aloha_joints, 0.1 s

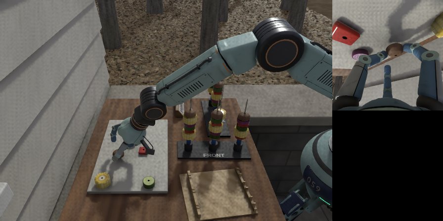R joints 25 45 73 -15 23 -5, 628 -351 50, 39 -36 -85, 91 -1 42, 44, tips 0 -8 147, 39 23 147, -33 19 147. Torso joints 211. Base. Camera 724 313 656, -31 -76 -57, -92 38 -1
[0.437, 0.784, 1.275, -0.269, 0.404, -0.095, 0.31, 0.000, -0.008, 0.147, 0.039, 0.023, 0.147, -0.033, 0.019, 0.147, 0.211, 0.000, 0.000, 0.000]

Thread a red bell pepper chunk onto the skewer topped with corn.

[0.427, 0.820, 1.241, -0.286, 0.402, -0.072, 0.21, 0.000, -0.007, 0.146, 0.035, 0.020, 0.147, -0.033, 0.019, 0.147, 0.211, 0.000, 0.000, 0.000]
